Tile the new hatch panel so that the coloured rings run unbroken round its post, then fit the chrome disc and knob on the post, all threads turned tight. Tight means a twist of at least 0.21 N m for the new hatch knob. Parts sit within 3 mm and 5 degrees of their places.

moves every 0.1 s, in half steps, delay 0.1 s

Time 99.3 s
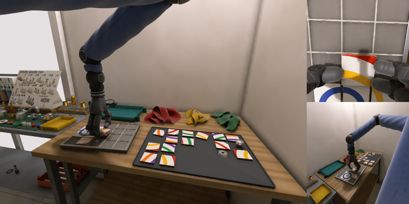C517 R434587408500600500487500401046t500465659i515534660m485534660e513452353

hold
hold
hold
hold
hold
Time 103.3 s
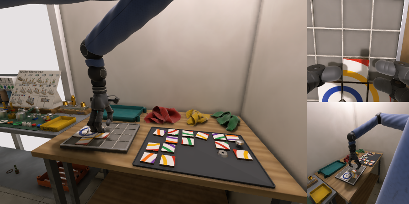C517 R442579405500600501485501401051t500463661i515536662m485536662e520447341

R609494465e557500405
R610498463499502498500
R612498464499502498500
R611504466
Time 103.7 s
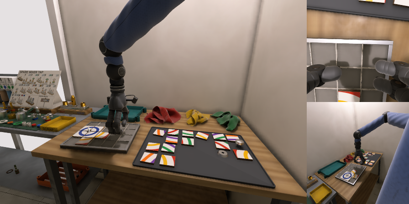C517 R466578398500600501483501401051t500463661i515536662m485536662e532447320

R610518465499502498500e539518415
R601530467499504498500e531520430
R582538473
R561538480
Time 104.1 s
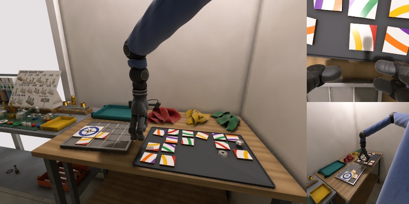C517 R489583391500600501482500402051t500463661i515536662m485536662e539452304

R540530486
R519516492
hold
hold
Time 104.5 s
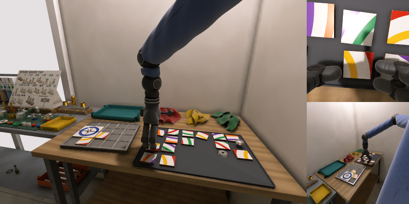C517 R497589388500600500481500402051t500463661i515536662m485536662e540455301

R498496501
hold
R498502501
R496512501
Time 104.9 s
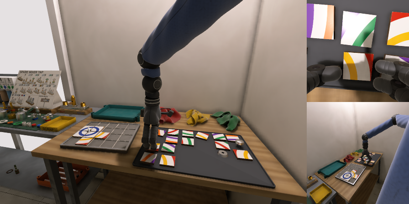C517 R497589388500600500481501402051t500463661i515536662m485536662e540455301

R496518499
R498518499
R498512501
R498506501
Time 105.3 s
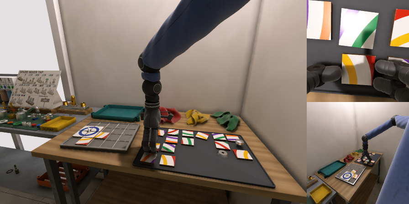C517 R497593388500600500481500402051t500463661i515536662m485536662e541458302

hold
R498498499
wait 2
Rt500505498i500495498m500495498
hold
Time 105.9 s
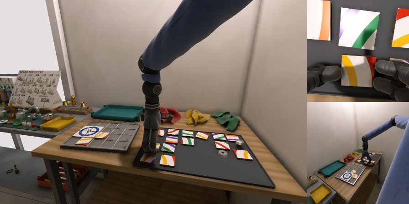C517 R497594388500600500481501402049t500464660i515535662m485536662e541458302

Rm500495498
Rt500499499i500501500m500501500
Rt500501499i500500501m500500501
Rt500502499
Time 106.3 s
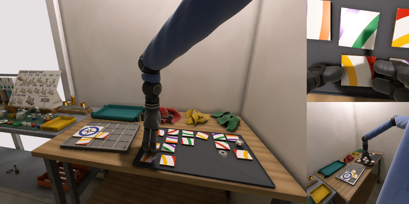C517 R497594388500600500481500402046t500465659i515534661m485534661e541458302

Rt500503499i500498499m500498499
Rt500503498
hold
Rt500504498
Ri500497499m500497499
R496496499
R496492499
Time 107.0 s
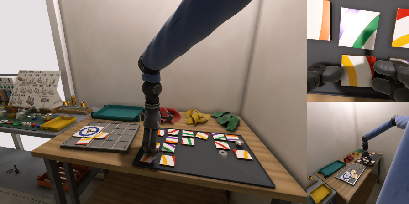C517 R497594388500600500481500402046t500465659i515533660m485533660e541458302

R496474501t500505498
R494448502500498500500e495470491
R483434507500488500500
R465436517500476500500
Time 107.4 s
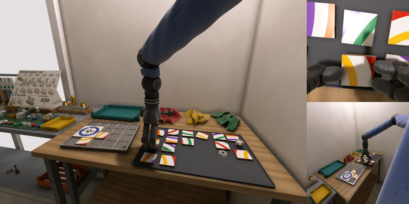C517 R496585389500600501485501401046t500465659i515533660m485533660e540452301

R445450531498460501500
R422468545498444501500e469472570
R404480554500430500500e456470591
R390490558500420500500
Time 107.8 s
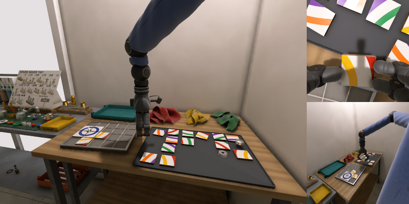C517 R480578398500600500525500403046t500465659i515533660m485533660e533445315

R388496559500416500500
R387498561500414500500e441488603
R387504561502416501500e433488602
R389514561502418501500
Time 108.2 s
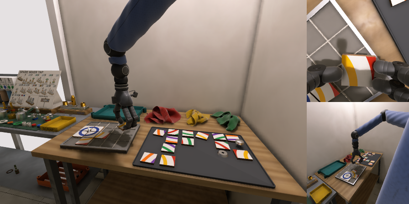C517 R457578411500600500577500436046t500465659i515533660m485533660e519441338

R398524556501424502500
R414532547500434500500
R435534534502452499500
R458526521502470501500
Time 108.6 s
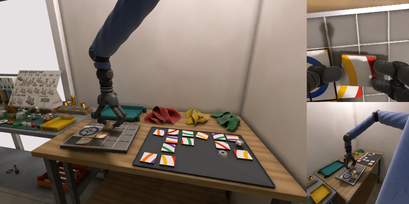C517 R438585422500600500598499480046t500465659i515533660m485533660e506443357

R478514511502484501500
R490504503501494502500
hold
hold
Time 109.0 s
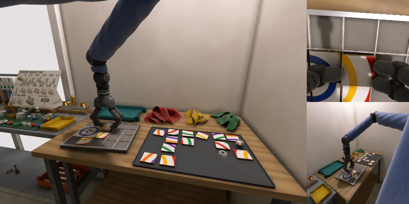C517 R436587423499600500599501487046t500465659i515533660m485533660e504445359

hold
R498504499
R499510496
R499510496
R498508499
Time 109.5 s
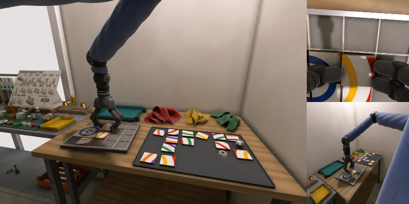C517 R436589423499600500599501487046t500465659i515533660m485533660e504446359

R498504501
R498502501
hold
hold
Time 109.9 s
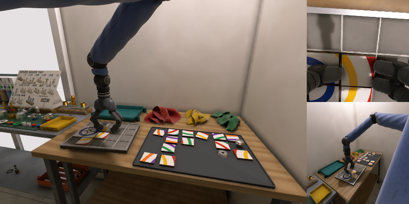C517 R436590423499600500599501487046t500465659i515533660m485533660e505447360

hold
Rt500503499i500498499m500498499
Rt500500501i500499500m500499500
R498496499t500499501i500502500m500502500
R498494499t500498503i500502501m500502501
R498492499t500499500i500503502m500503502
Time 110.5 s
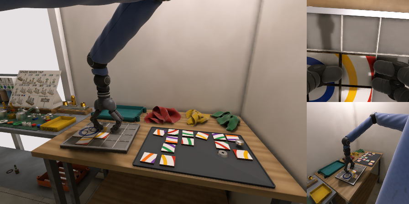C517 R436590423499600500599501487048t500464660i515534661m485534660e505447359

R498492501t500499501e496492501
R498480501499502498500e497484497
R499460498499504498500e504476486
R512450492500510500500e511476476
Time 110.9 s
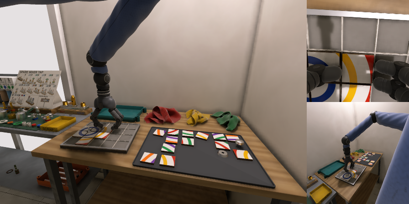C517 R436586423500600500599500486051t500463661i515536662m485536662e504443358

R530452489500520500500
R556464483500532500500
R578476474500546500500
R595486469500558500500
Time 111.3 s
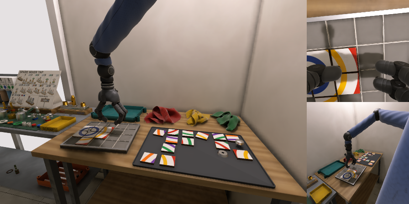C517 R448578419500600501593501463051t500463661i515536662m485536662e512440347

R605492466500566500500e564514420
R612496464500570500500e561516417
R612498462499570498500e557518418
R612498462498570499500e553522419
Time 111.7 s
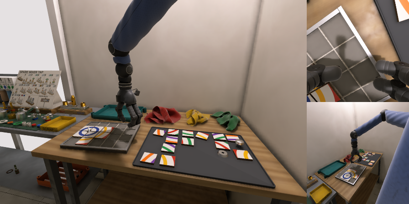C517 R472577412500600501563501422051t500463661i515536662m485536662e525443329

R614498463498570499500e548520418
R614498463499570498500e543522420
R614498463499570498500e539522421
R614498463499570498500e536524424
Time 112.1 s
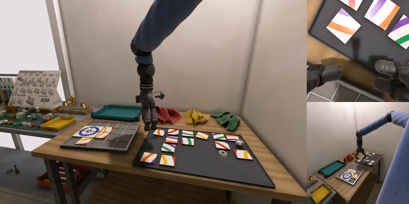C517 R497577403500600500515501401051t500463661i515536662m485536662e535447311

R612496464499568498500e530520428
R612496464499568498500
R610496465499568498500
R612498464499570498500
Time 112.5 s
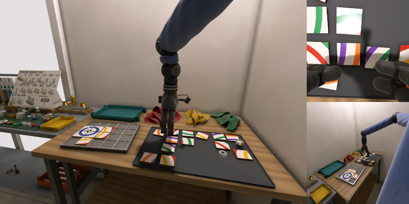C517 R522577396500600500464500407051t500463661i515536662m485536662e541452295

R612498464499570498500e516522449
R614496461499570498500e513518454
R614496463499570498500e511520461
R612498464499568498500e510522465
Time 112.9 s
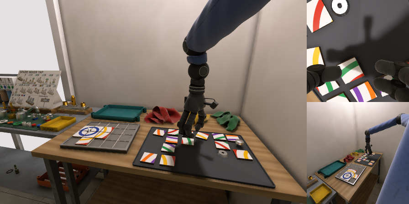C517 R547577388499600500422500438051t500463661i515536662m485536662e544456284

R614498461499570498500e508522472
R612504464499570498500
R612518464499568498500
R601532467499562496500
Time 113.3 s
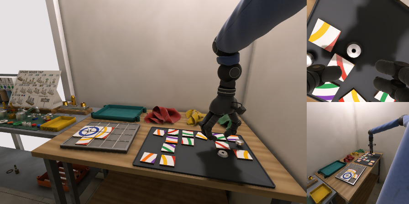C517 R572579380499600500401499485051t500463661i515536662m485536662e546461279

R584540473499552496500
R561538480499538498500
R538530487501524498500e503524510
R519516492501514498500
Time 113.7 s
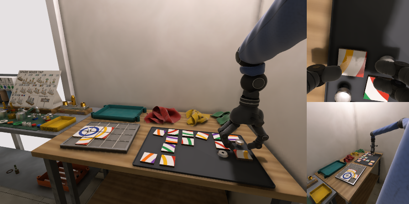C517 R587588375499600499401499516051t500463661i515536662m485536662e547467279

R505504496
hold
hold
hold
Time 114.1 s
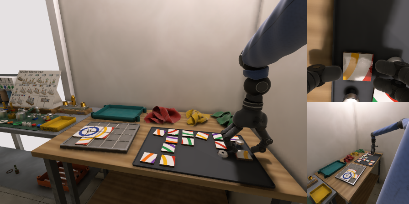C517 R588589375500600500402500518051t500463661i515536662m485536662e547468279

hold
R496494501
hold
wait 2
R498506499
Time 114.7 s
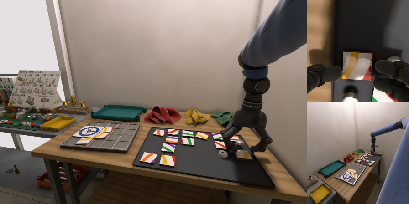C517 R587589375500600500402500518051t500463661i515536662m485536662e547468279

R498516499
R498518499
R498512501
R498508501
